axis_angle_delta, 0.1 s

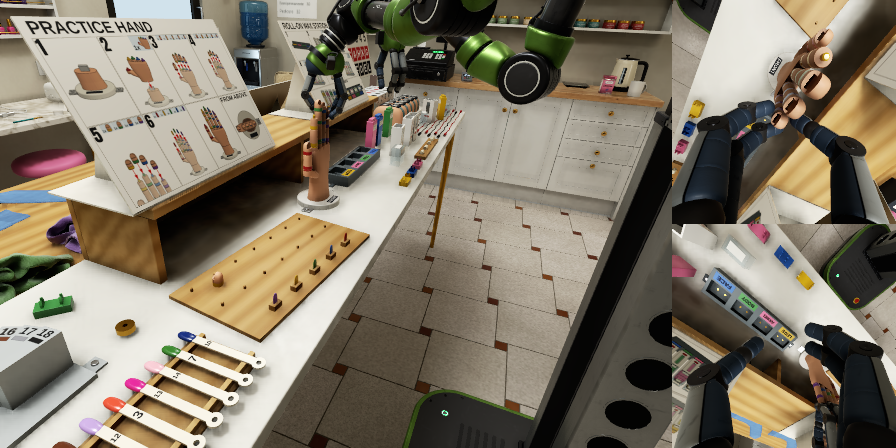R 493 -378 271, 0 0 -100, -75 66 0, 45, tips 0 -31 146, 12 31 147, -12 31 147. L 586 -170 223, -4 9 -100, 87 49 0, 11, tips 0 15 144, 12 -18 145, -12 -6 144. Base. Camera 171 727 433, 34 -82 -46, -92 -40 4

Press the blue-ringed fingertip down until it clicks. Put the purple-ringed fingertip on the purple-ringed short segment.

right position: -0.1 0.0 0.0; gripper: 4.5; thumb: 0.0 0.0 0.0; index: 0.0 0.0 0.0; middle: 0.0 0.0 0.0
left position: 0.0 0.0 2.3; rotation: 0.42 -0.78 -0.47 0.1; gripper: 2.5; thumb: 0.0 0.3 0.1; index: 0.0 -0.4 0.1; middle: 0.0 -1.9 0.2
